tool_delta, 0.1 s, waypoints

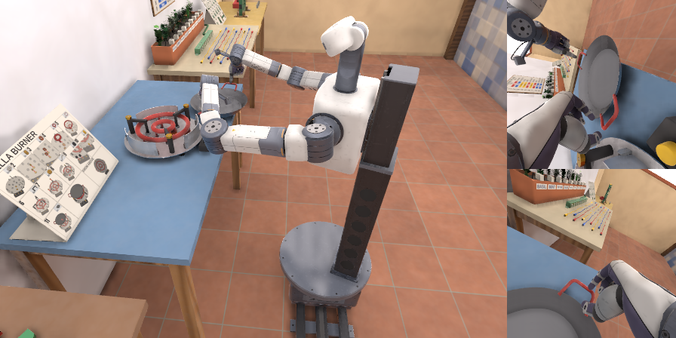R -124 724 1688, -22 97 8, 13 -6 99, 13, tips 15 27 125, 15 66 126, 6 44 74, -10 40 66, -22 39 59. L -243 726 1371, -52 84 16, -29 0 -96, 13, tips 15 -27 124, 15 -67 125, 6 -44 74, -10 -40 66, -21 -39 59. Base. Camera 819, 0 63 78, 100 1 0

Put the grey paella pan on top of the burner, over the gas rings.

R512532507501508519501t500499500i500500500m500500500r500500500l500500500 L500500500499501499499t500500500i499499500m500500501r500500500l500500500 B500500500
